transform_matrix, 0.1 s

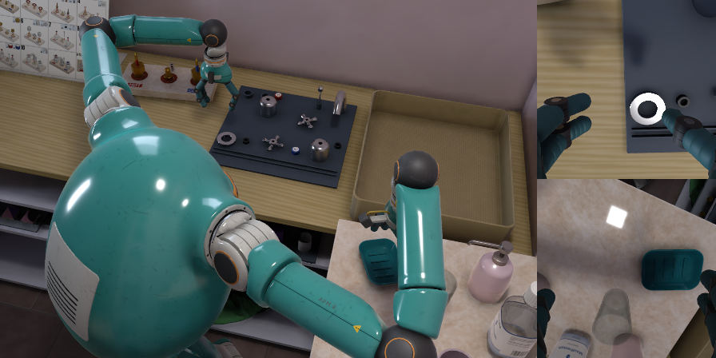R 303 -383 254, 0 1 -100, 50 87 0, 126, tips 0 -75 146, 12 74 147, -12 74 147. L 425 347 112, 0 0 -100, 49 -87 0, 64, tips 0 41 145, 12 -40 146, -12 -40 146. Base. Camera -335 -725 1187, 46 51 -73, 75 -66 1
right matrix: -0.866 0.499 -0.002 0.303 0.499 0.866 0.005 -0.383 0.005 0.004 -1.000 0.254; gripper: 0.126; thumb: 0.000 -0.075 0.146; index: 0.012 0.074 0.147; middle: -0.012 0.074 0.147
left matrix: 0.870 0.492 0.004 0.425 0.492 -0.870 0.001 0.347 0.004 0.001 -1.000 0.112; gripper: 0.064; thumb: 0.000 0.041 0.145; index: 0.012 -0.040 0.146; middle: -0.012 -0.040 0.146
base: 0.000 0.000 0.000

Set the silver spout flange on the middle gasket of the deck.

right matrix: -0.866 0.499 -0.002 0.303 0.499 0.866 0.006 -0.382 0.005 0.004 -1.000 0.254
left matrix: 0.926 0.378 0.002 0.412 0.378 -0.926 -0.007 0.310 -0.001 0.008 -1.000 0.082; gripper: 0.065; middle: -0.012 -0.040 0.147
